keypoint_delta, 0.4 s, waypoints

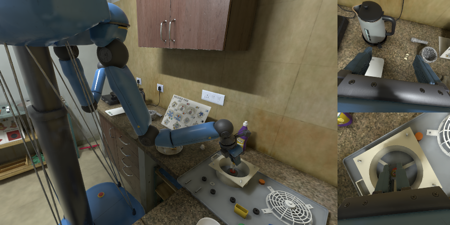R 331 490 600, 46 87 19, 39 0 -92, 15. L -370 305 1317, 53 71 47, 67 0 -75, 94. Base. Camera 1326, 1 39 92, 100 -3 0

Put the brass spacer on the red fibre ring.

R501510499502499496498499505 L500500500 B500500500
